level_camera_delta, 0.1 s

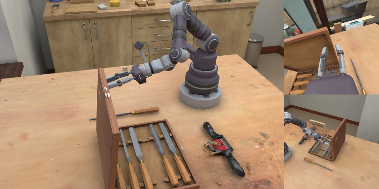R -98 440 716, -94 24 -22, -23 0 97, 25. Camera 648, 0 56 83, 100 0 0

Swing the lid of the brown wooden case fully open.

R485498497500500500497
